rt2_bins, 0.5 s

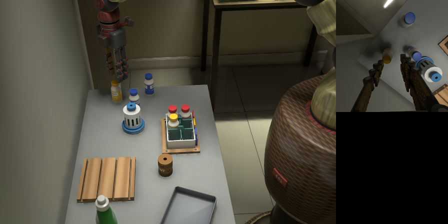R 491 -572 135, 0 1 -100, -38 93 1, 42. Base. Camera 797 497 914, -32 -68 -66, -90 44 -2

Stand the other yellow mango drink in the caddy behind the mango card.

0 132 118 124 128 128 126 173 128 128 128
